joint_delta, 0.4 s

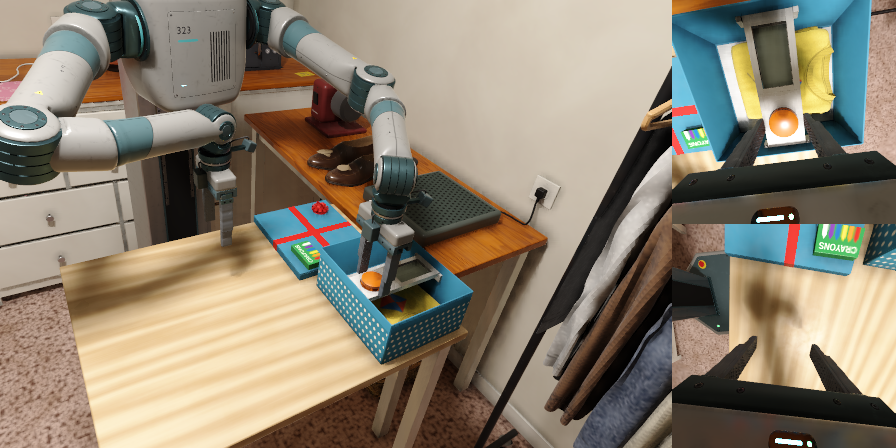R joints 80 41 -99 136 -107 85 19, 411 -161 121, 0 0 -100, 97 -24 0, 98. L joints 82 2 -93 47 86 -82 -58, 756 6 111, 0 0 -100, 97 -23 0, 71. Torso joints 752. Base. Camera 1178 -658 765, -53 64 -56, 71 69 12

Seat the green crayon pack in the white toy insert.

L508505504510503491488500 B500500500
